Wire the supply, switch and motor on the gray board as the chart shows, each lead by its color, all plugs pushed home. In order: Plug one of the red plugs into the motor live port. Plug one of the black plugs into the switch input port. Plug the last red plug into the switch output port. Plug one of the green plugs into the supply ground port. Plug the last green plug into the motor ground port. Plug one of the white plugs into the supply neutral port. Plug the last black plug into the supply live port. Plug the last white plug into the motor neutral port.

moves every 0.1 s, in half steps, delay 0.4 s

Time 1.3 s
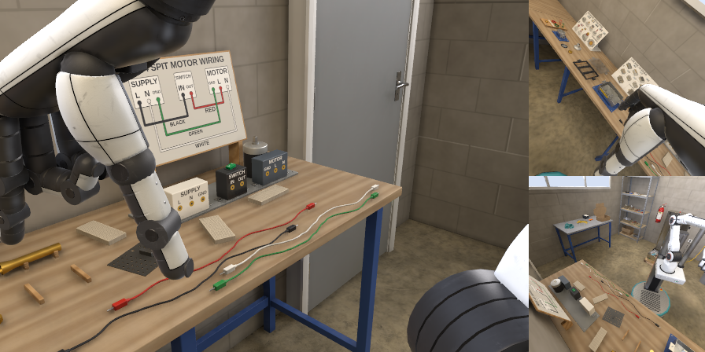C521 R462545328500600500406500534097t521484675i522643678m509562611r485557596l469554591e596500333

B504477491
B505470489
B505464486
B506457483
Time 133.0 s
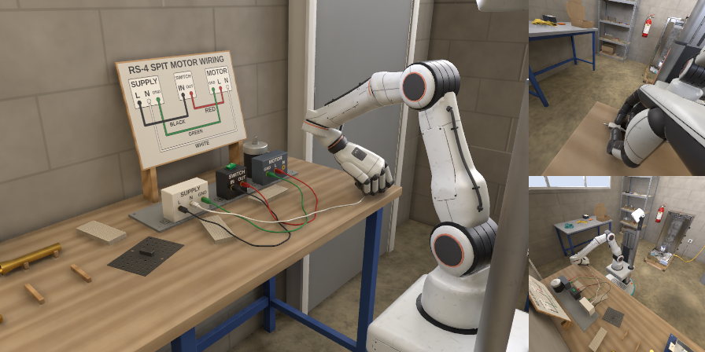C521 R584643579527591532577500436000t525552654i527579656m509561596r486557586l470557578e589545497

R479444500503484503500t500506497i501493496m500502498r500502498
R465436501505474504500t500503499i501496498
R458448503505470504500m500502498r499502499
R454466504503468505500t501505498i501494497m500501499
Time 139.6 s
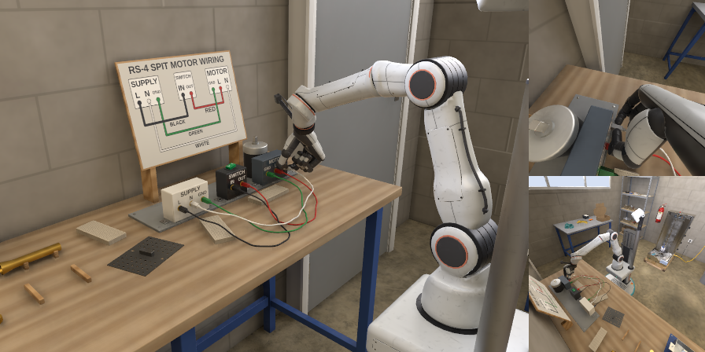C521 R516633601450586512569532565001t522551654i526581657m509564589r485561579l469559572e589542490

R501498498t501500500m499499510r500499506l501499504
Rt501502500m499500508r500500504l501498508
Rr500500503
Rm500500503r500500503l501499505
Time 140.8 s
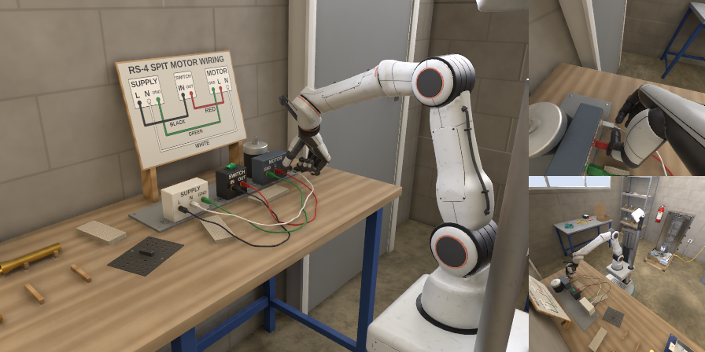C521 R520633597451586512571532563004t525548654i526585656m509561605r486557593l470555584e592541487

Rt500503500i500495500
Rt500501499i500498499
R500498500t501507496i501493496m500500497r500500497l501500497
R499498502t501512494i502488493m500499495r500500496l501501496
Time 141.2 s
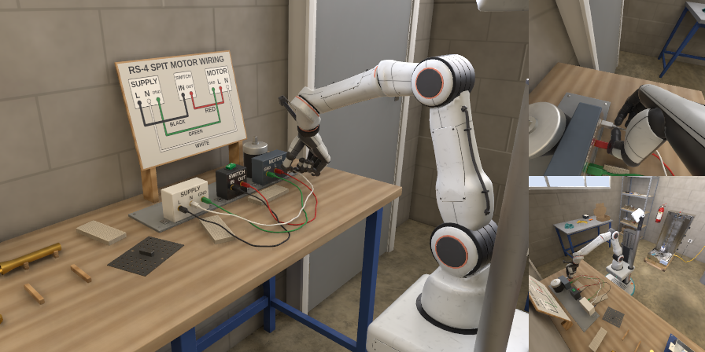C521 R520634597452587512572532562000t525552655i526580657m509562605r486557593l469555585e592541487

R496498502t502514494i503487493m500500495r500500496
R496498502m500500495r500500496l501501496
R495496503i502488494m500500496r500500496
R492492503t502513493m500500496r500501496l501501497
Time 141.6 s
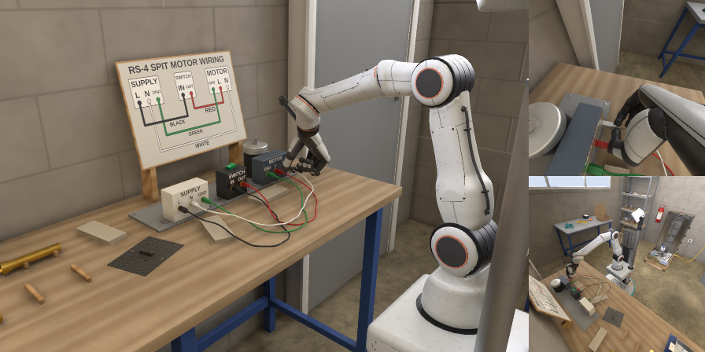C521 R520634597452587512572532562000t524553655i526577657m509562604r486557593l469555584e592541487

R489492504m500500496r500501496l500501497
R489492504m500500496r500501496l500501497
R488492505m500500496r499501496l500501497
R489494506i501487493m500501496r499501497l500501497
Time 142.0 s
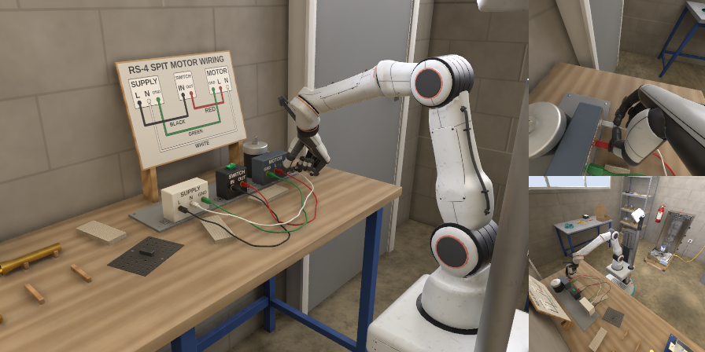C521 R520634597452587512572532562000t524554655i529575656m509562598r486557587l470557579e591541487

R489496506
Rm500502498r500502498l500501498
R490498505i502488494
R495498503t504508496i502493496m500500503r500500502l501499502
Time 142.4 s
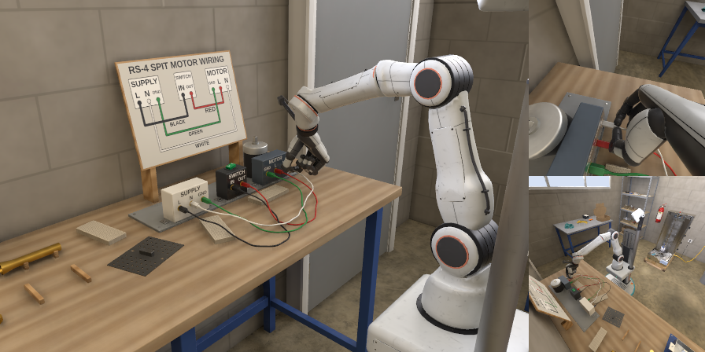C521 R519634597452587512572532561000t523555654i528576656m509562593r486558582l470558575e591541488

R500498500t503499499i500503499m500499506r500499505l502496505
R503498500t503492501i499510500m500496511r500497511l501497510
R503496500t502491501i498511501m500499512r500499507
Rt501491501l500500505
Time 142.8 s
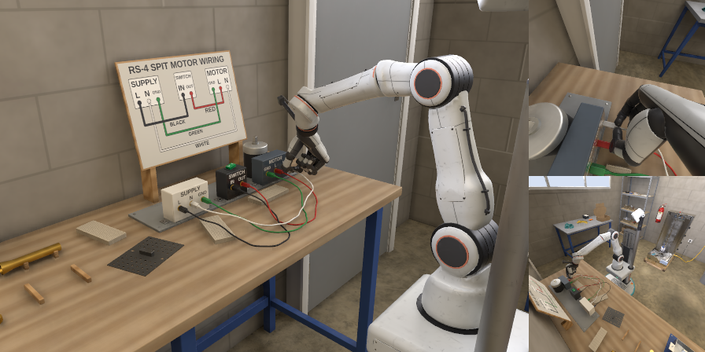C521 R519634597451587512572532561000t522555654i526576656m509564589r486560580l469560572e591541488

R504498498t500497500m500502505r500500503l500500503
Ri500499500
R503498497t500501500i500499500r500500503
Rr500500502
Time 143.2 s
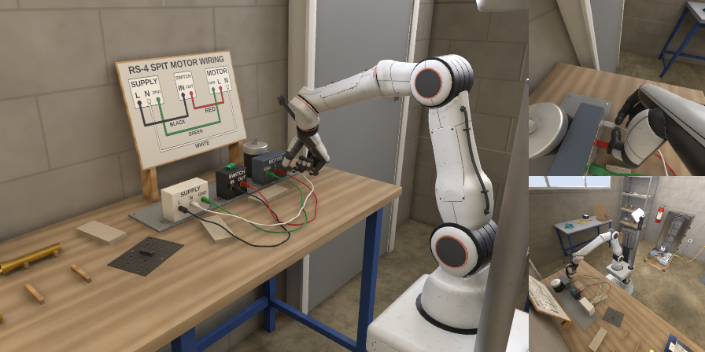C521 R519633597451587512572532562003t525549655i526585656m509560601r486557589l470556582e591541487

hold
hold
hold
hold
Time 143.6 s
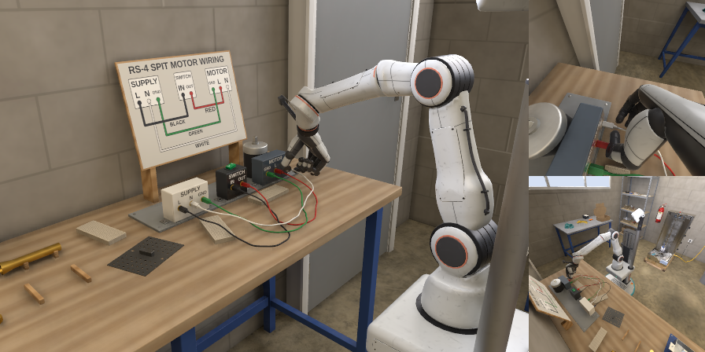C521 R520633597452587512572532562008t525545655i525587657m509562605r486557592l469556585e592541487

hold
R501500498502498501500t500501499i500499499
R503500497502496501500t500503498i501497498m500500499r500500499l501500499
R504500498502496501500t499502500i500498500m499500500r500499500l501500500
R503500500502496501500t499504501i500496501
Rt500503501i500496501m500500501r500500501
Rt500504500i500495500
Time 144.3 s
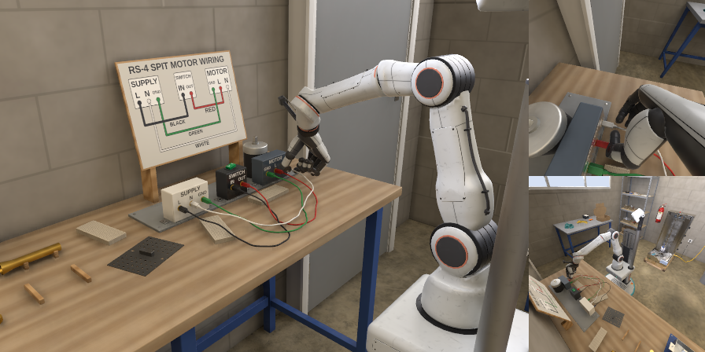C521 R520634597451586512571532563007t525546655i525587656m509562605r486557594l469556585e592541487

Rt500504500i500494500
Ri501495500
Rt500503500i501494500
R500498500t501504499i501494499
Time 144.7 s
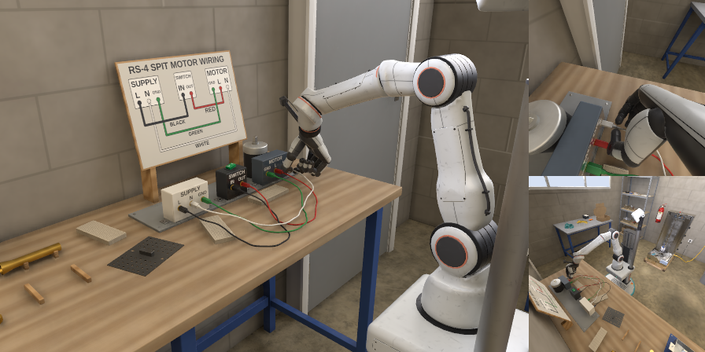C521 R520634597450586511570532565001t524550655i526583657m509562605r486557594l470556585e593541486

R499498502t500501499i500498499
R495498503t501506497i501493496m500500498r500500497l500500498
Rt502511494i502489493m500499495r500500496l500500496
R493496502t503514493i503486492r500500496l501500496
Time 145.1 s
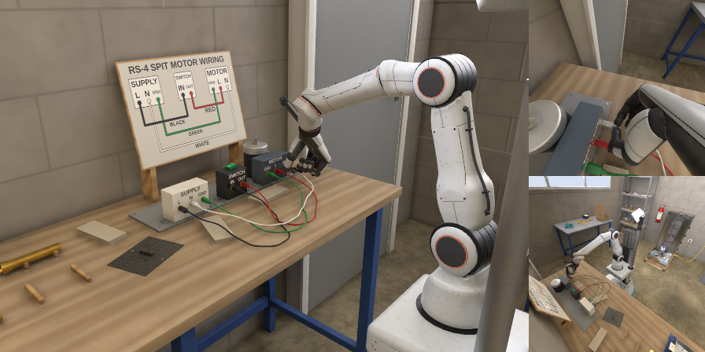C521 R520634597450586511570532565000t524553655i526577658m509562605r486557594l470556585e593541486

R493494502m500500495r500500496l501501496
R490494502t503513494i502487493m500500495r500500496l501501496
R489492504r500500496
R488492505m500500496r500501496l500501497
